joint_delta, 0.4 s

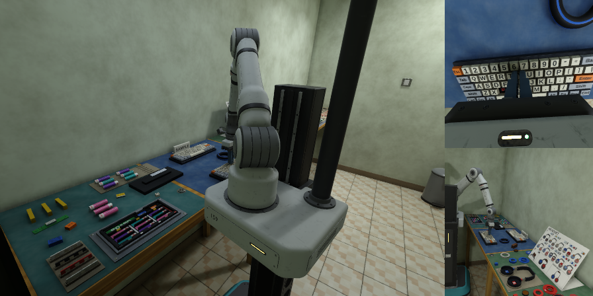R joints 130 41 114 1 26 -48, -249 -372 50, 1 0 -100, -99 -13 -1, 3. Torso joints 591. Base. Camera 529 336 523, -66 -66 -36, -71 70 3

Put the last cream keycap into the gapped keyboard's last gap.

R397428586487485656522 B500500500
